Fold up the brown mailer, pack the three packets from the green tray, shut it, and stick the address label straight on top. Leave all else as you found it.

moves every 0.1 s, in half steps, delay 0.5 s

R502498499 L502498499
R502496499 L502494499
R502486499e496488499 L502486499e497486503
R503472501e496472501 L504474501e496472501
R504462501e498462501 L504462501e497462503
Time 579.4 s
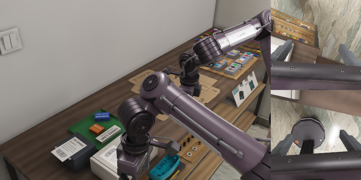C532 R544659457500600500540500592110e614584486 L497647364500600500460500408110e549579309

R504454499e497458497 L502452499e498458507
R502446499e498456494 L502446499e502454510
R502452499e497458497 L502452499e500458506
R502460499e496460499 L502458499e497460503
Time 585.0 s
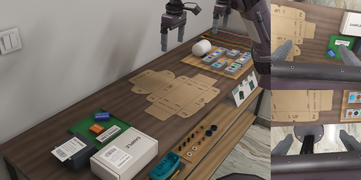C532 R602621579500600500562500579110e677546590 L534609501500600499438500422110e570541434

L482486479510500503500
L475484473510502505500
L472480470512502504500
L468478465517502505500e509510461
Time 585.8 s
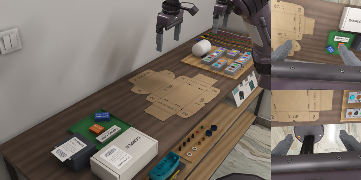C532 R602621579500600500562500579110e678546590 L528606495498600508437504422110e571543428

L460492448522506509500e508540446
L463496450525508510500e503550444
L464504453527512509500e500558447
L464512460527514511500e496566453
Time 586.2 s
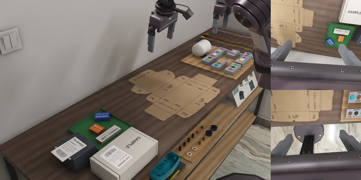C532 R602621579500600500562500579110e677546590 L519601486494597523435513425110e573548416

L465522468526516514500e491572458
L468528482526518514500
L470534498527520516500
L473540514525524516500
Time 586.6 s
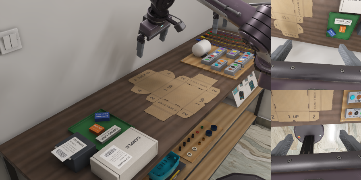C532 R602621579500600500562500579110e677546590 L510600474490590541429522433110e575557403

L477546532523526517500
L482550551524530519500e461584510
L490554572523534522500e450586526
L499560592519538523500e448580538
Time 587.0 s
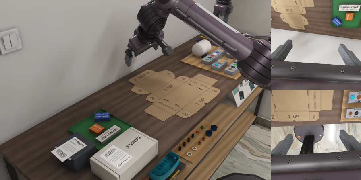C532 R602621579500600500562500579110e677546590 L501606468488578561419528449110e573574393

L511568607513544525500e446570556
L524572615509548526500e443558567
L538574618506550528500e445544573
L551578613503552526500e451532577
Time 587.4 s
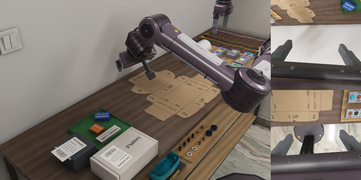C532 R602621579500600500562500579110e677546590 L495617477494564577406523474110e566593392

L558574607502554529500e453516581
L564572600501554532500e459508581
L567570591500554534500e464506583
L567566580498556535500e470498587
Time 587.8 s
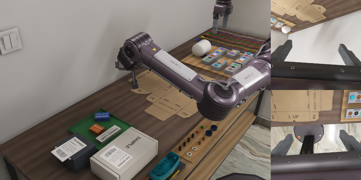C532 R602621579500600500562500579110e678546590 L498633501511556582401505510110e554608403

L566560570498558537500e474484586
L560556559498556537500e479476582
L551552548496554537500e486472579
L543546536496556537500e487468583
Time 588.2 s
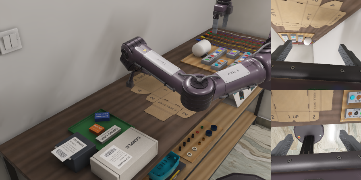C532 R602621579500600500562500579110e678546590 L510650525531560573415483550110e544612420

L530542525495554538500e494466579
L519536517495552538500e500462572
L508530510494550536500e504462569
L498524505493548534500e507462566
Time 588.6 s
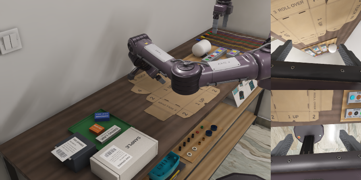C532 R602621579500600500562500579110e678546590 L523664540542572556452465581110e538610438

L489518500491544533500e512460564
L481510494490540531500e513462555
L476504492491538529500e515462548
L473498491491536527500
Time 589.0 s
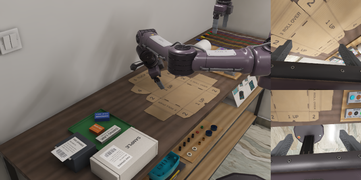C532 R602621579500600500562500579110e678546590 L529673546538585535500462592110e537602454

L471494489490532525500
L471492491491526522500
L473490491492524518500e517476534
L476486492491520516500e518474532
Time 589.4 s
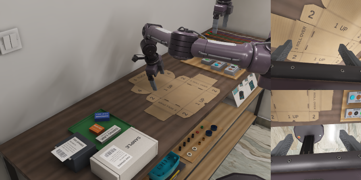C532 R602621579500600500562500579110e678546590 L525677546525595518539473588110e539593466

L478486493493516515500e514484527
L485490493495512510500e511488519
L489492493496508508500e508494516
L494496496
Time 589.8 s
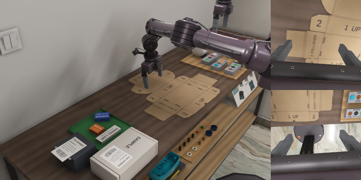C532 R602621579500600500562500579110e678546590 L518676544510599506563488577110e542587473

hold
L501498497
hold
hold
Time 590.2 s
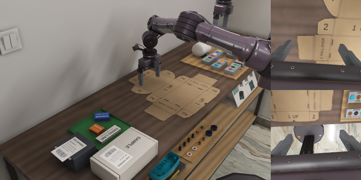C532 R603621579500600500562500579110e678546590 L513673543501600501572499570110e545581477

hold
hold
L503498497
L505498496
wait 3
R479544495499468509478 L501498497500502500460
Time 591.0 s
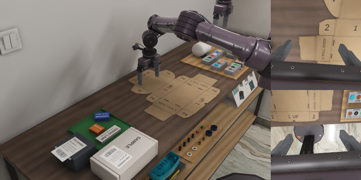C532 R602621579500600500562500579110e678546590 L513673543500600500572500569110e545581478

R456590490500434517500 L501498497501502502460
R450606490499424520500e472540534 L502500499499502503460
R449606489497424520500e470538530
R450604484497422522500e463550534 L503498497500500500500
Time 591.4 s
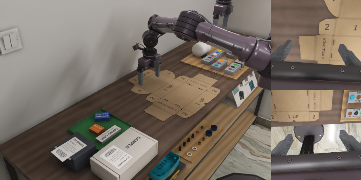C532 R602621579500600500562500579110e678546590 L513673542500600500572500569110e545581477

R450602484500422523500e459564538 L503496497502500499460
R452604485499424522500e455578540 L501498497500500500460
R452604485497424522500e453582534 L501500497500500500460
R451604488497424522500e452580526 L502500499500500500460
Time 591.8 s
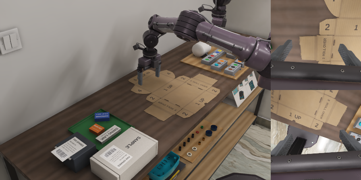C532 R593640577490599496519506598103e674552595 L513673542499600500573501568105e545581477

R457596486499428520500 L504498499500500500460
R475560490500456513500 L503498497500500500460
R494518494500486506500 L502498495500500500467
R501500497
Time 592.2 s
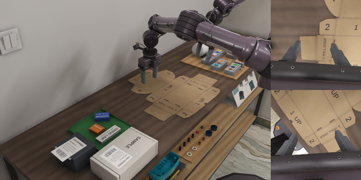C532 R582663574480597485461506592088e666565603 L513673542499600500573501568069e545581477

hold
L502498499
hold
hold
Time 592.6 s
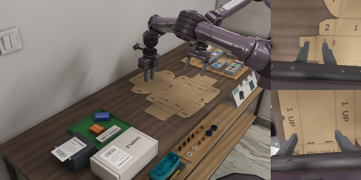C532 R574679572478594475427501568088e656578606 L513673543499600500573500568030e545580477

R501498497
hold
hold
hold
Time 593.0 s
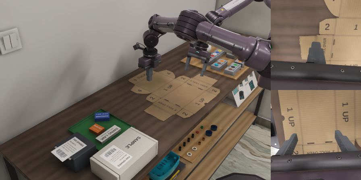C532 R575679572477594475427500568088e657578606 L513673542499600500573501568000e545580477

R503498497
hold
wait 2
R498548501e484546508 L500548500
R493598505 L496600501500498500500
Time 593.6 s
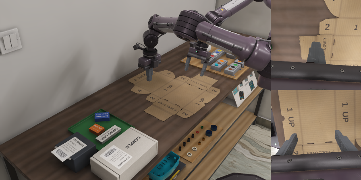C532 R574679572477594475427500568088e657578606 L513673542499600500573501568000e545580477

R493608509 L493620505e496586531
R493590505e477568502 L494612506502500499500
R500562500e485558499 L498586501502500499500
R504538499 L503556497
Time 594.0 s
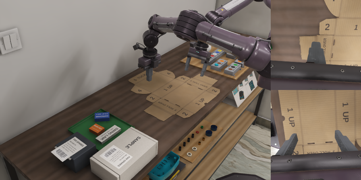C532 R574680572476594475427500568088e657578606 L513674543499600500573500568000e545580477

R503526497 L503538497
R504526499 L503532497
R504526499 L502518499
hold
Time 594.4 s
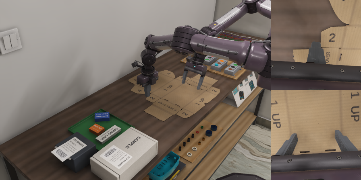C532 R573703573478594474427501568088e651594608 L511700543501600500573500569000e544596482

L498506501
hold
hold
L505504507
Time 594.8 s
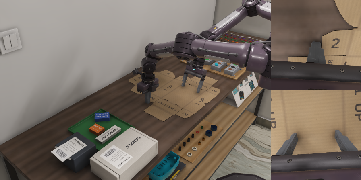C532 R573706573476594474427500568088e650598607 L512707543500600500573500569000e545603485

L508500512
L511500513
L506500506503500503500
L504500505512500510500
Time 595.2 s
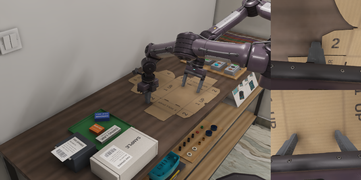C532 R573706573476594474427500568088e650599607 L512707543500600500573500569000e545604486

L504500505523500517500
L504498505527502522500
L504498505526500520500
L506498506522494507500
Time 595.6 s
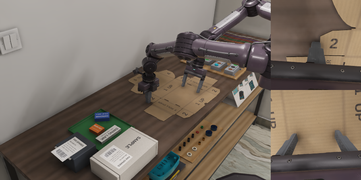C532 R573706573476594475427500568088e650598607 L512707544499600500572501569000e546604487

L508496505518486491500
L508494505519484482500
L508492504520486480500
L508484505516490486500
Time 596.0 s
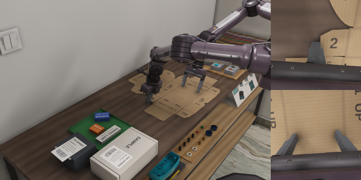C532 R573706573476594475427500568088e650599607 L512707544484598515572501569000e540601474

L510478509509498490500
L514472514507504485500
L519470519506508476500
L527470527502514471500
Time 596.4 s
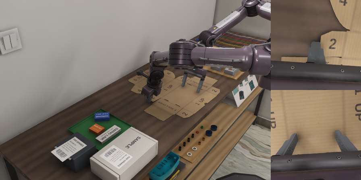C532 R573706573476594475427500568088e650598607 L513706544487595528564487576000e538602464

L534472537497516474500
L539476543493514481500
L540480547490510491500
L542494546489504500500
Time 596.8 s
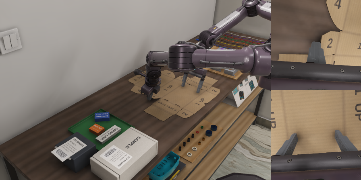C532 R573706573476594475427500568088e650598607 L514701545497594534561475575000e537602459

L542508545489500506500
L537522538489500510500
L530532532488500513500
L521536522488500513500
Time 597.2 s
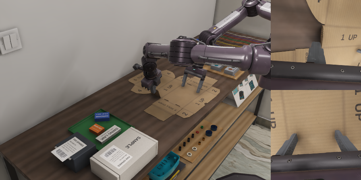C532 R573706573476594475427500568088e650598607 L521696553516594531563467570000e538601467

L513534512487500511500
L506524506492500507500
L503516503495500504500
hold
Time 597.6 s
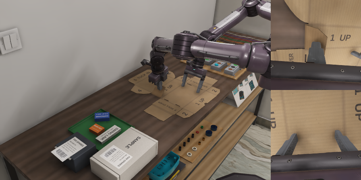C532 R573706573476594475427500568088e650598607 L530698562511597522566477572000e543601480

L497504499
hold
hold
L518486479e484480478
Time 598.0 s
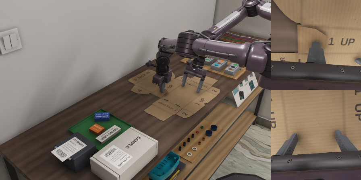C532 R573706573476594474427500568088e650598607 L532705565504599514567487573000e548604490

L537470455
L544474422498502501500
L542490393494504502500
L533498378492504503500
L520502372490506502500
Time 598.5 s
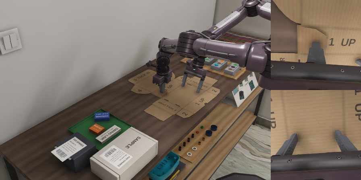C532 R573706573476594474427500568088e650599607 L533705565503599513567488573000e548604491

L517506369488506502500e485482418
L516506373488506502500
L513512393490504502500
L509522418492504501500e497514446
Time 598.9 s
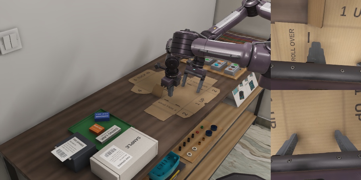C532 R573706573476594474427500568088e650598607 L543700546502599511569491572000e541597475

L505530456e498528471
L502534487e498528494
L498522501
hold
